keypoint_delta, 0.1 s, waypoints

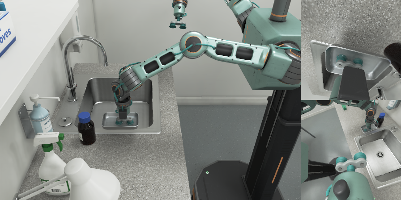R 132 482 1279, -10 71 -70, -99 -2 12, 40. L -107 799 955, 1 100 -1, -100 1 -1, 0. Camera 861, 0 58 82, 100 -1 0

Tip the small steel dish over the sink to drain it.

R500500500 L490490600500500501500500500
